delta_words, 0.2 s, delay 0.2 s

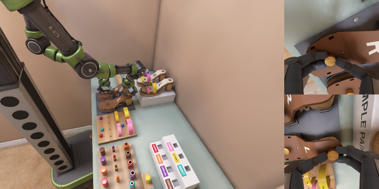R -68 646 748, 0 100 0, 97 0 25, 15, tips 0 -15 127, 12 17 130, -12 16 129. L -254 702 828, 0 100 0, 97 0 -24, 16, tips 0 16 127, 12 -17 129, -12 -17 130. Base. Camera 1539, 3 64 77, 100 -5 0

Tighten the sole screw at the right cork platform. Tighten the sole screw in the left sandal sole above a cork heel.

R right 0 tipaway 0 close 15t500508497i500491497m500493498 L right 0 close 16t500492496i500507498m500507497 B500500500
